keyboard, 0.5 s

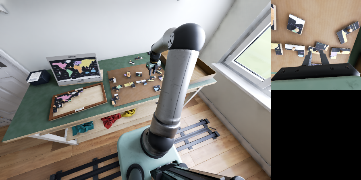R 144 553 593, 0 100 0, 89 0 45, 28. Base. Camera 631, 0 80 60, 100 0 0

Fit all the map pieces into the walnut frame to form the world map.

> d103 f7 w24 e8
